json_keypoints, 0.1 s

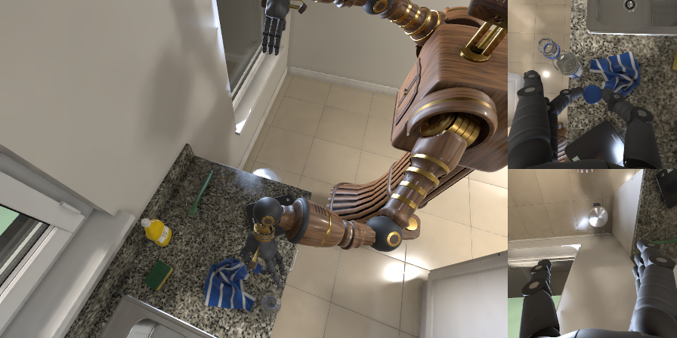R 666 17 1423, 0 0 -100, 0 100 0, 126, tips 0 -75 145, 23 74 147, 0 74 147, -23 74 147. L 477 754 1147, -2 48 -88, 100 -4 -5, 25, tips 0 23 145, 23 -84 143, 0 -20 146, -23 -78 145. Camera 410 861 1971, 21 -46 -86, -93 -36 -4
{"right": {"points": [666.1, 17.3, 1542.8, 666.0, -55.7, 1422.9, 666.0, 90.4, 1422.8], "thumb": [0.0, -75.3, 145.1], "index": [23.0, 73.6, 146.7], "middle": [0.0, 73.6, 146.7], "ring": [-23.0, 73.6, 146.7]}, "left": {"points": [479.8, 696.4, 1251.8, 499.4, 753.4, 1145.7, 454.3, 755.0, 1147.8], "thumb": [0.0, 22.6, 144.5], "index": [23.0, -84.2, 143.0], "middle": [0.0, -20.3, 146.3], "ring": [-23.0, -77.7, 145.0]}}

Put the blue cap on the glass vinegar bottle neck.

{"right": {"points": [666.3, 17.4, 1542.8, 666.2, -55.7, 1422.8, 666.2, 90.4, 1422.8]}, "left": {"points": [462.0, 713.5, 1268.8, 462.9, 777.3, 1166.0, 432.7, 771.6, 1166.8], "thumb": [0.0, 7.8, 139.6], "index": [23.0, -88.3, 140.1], "middle": [0.0, 3.3, 136.5], "ring": [-23.0, -78.3, 145.2]}}
